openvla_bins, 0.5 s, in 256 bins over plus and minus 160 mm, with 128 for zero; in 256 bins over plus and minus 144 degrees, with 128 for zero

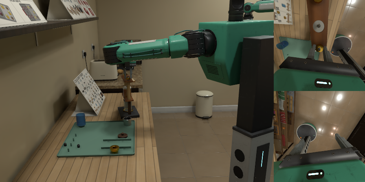R 760 -361 1854, 3 96 28, 90 -15 42, 110. L -58 -96 1785, 3 96 28, 100 -2 -3, 27. Camera 1555, -3 -96 -29

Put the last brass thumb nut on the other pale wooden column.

128 128 128 128 128 128 255 129 128 128 130 180 143 41
